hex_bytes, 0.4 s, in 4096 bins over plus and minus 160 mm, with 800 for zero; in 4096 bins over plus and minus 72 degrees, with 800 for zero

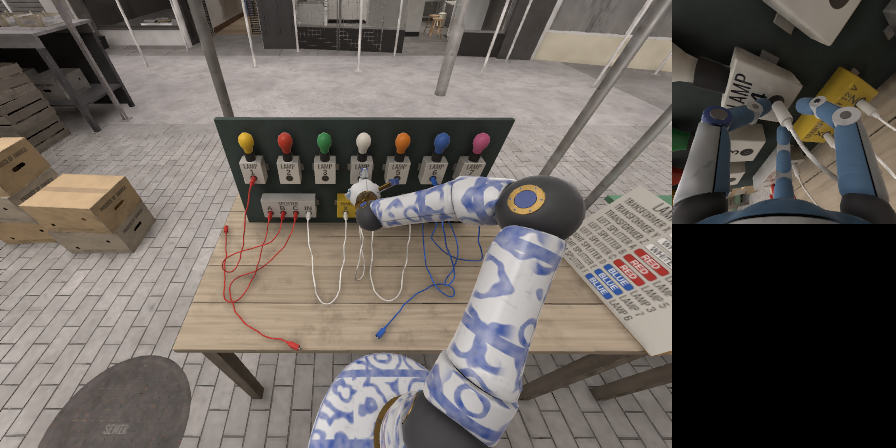R 85 515 680, 0 34 94, -2 94 -34, 34, tips 0 -25 146, 22 12 146, -22 12 147. Base. Head 0 46. Camera 774, 0 72 70, 100 0 0

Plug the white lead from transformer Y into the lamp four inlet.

800800800800800800E0E8008568007C37E080184F7D2801800800800800800
